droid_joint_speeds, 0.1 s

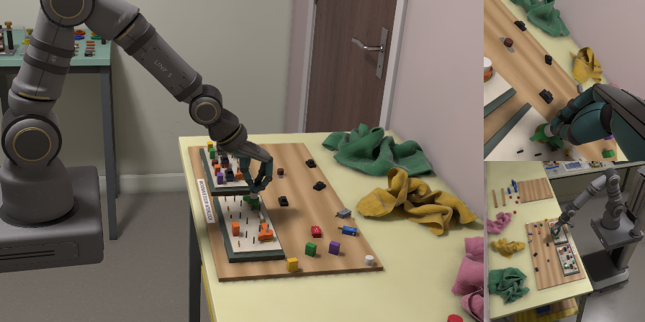R joints -5 12 -9 125 9 7 -8, 491 -12 71, 0 0 -100, 100 -7 0, 0, tips 11 36 104, 19 42 105, 3 42 105. Torso joints 508. Base. Camera 169 -1134 676, 23 88 -43, 97 -23 4

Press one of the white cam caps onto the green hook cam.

[0.08, 0.06, 0.08, 0.00, 0.04, -0.06, -0.05, 0.99, 0.000, 0.000, 0.000, 0.000, 0.000, 0.000, 0.000, 0.000, 0.000, 0.000, 0.000, 0.000, 0.00]
